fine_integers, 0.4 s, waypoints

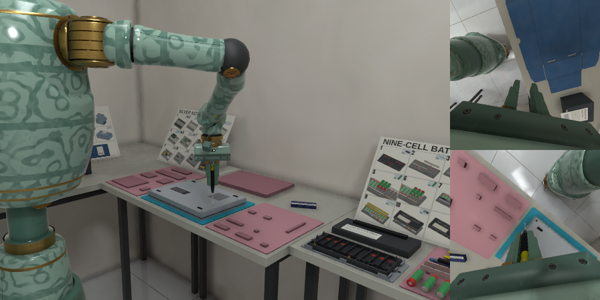R 403 -349 135, 0 -2 -100, -51 86 -1, 12. L 264 387 199, 1 0 -100, 76 64 1, 22. Base. Camera -633 -884 506, 88 42 -22, 43 -90 1
40342,-34917,13462,8359,-30183,284,1210,26448,38664,19896,13217,28441,67,2221,0,0,0

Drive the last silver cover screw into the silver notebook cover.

39241,-31676,13262,7990,-30273,229,44,26441,38626,19980,13221,28463,43,2221,-46,22,0
